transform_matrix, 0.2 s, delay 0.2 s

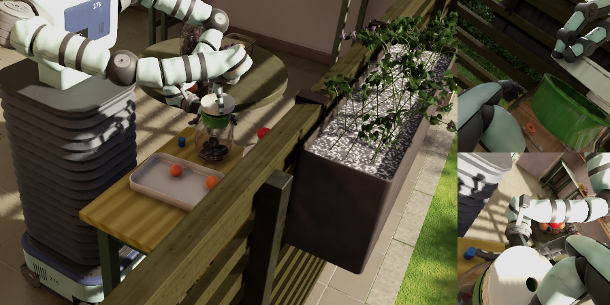R 486 99 195, 0 0 -100, -73 69 0, 81, tips 13 -17 100, 18 92 103, 3 91 105. L 475 112 106, 66 -73 -17, -74 -67 0, 81, tips 12 31 89, 18 -110 90, 3 -111 91. Base. Camera 1127 -1040 939, -37 73 -58, 86 50 8
right matrix: -0.688 -0.726 -0.001 0.486 -0.726 0.688 -0.001 0.099 0.001 0.000 -1.000 0.195; gripper: 0.081; thumb: 0.013 -0.017 0.100; index: 0.018 0.092 0.103; middle: 0.003 0.091 0.105
left matrix: 0.117 -0.744 0.658 0.475 -0.128 -0.668 -0.733 0.112 0.985 0.002 -0.173 0.106; gripper: 0.081; thumb: 0.012 0.031 0.089; index: 0.018 -0.110 0.090; middle: 0.003 -0.111 0.091
base: 0.000 0.000 0.000

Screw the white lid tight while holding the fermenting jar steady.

right matrix: -0.688 -0.726 -0.008 0.483 -0.726 0.688 -0.008 0.099 0.011 0.001 -1.000 0.187; thumb: 0.012 -0.001 0.104; index: 0.016 0.074 0.108; middle: 0.004 0.081 0.106
left matrix: 0.117 -0.744 0.658 0.475 -0.128 -0.668 -0.733 0.112 0.985 0.001 -0.173 0.106; middle: 0.003 -0.111 0.090
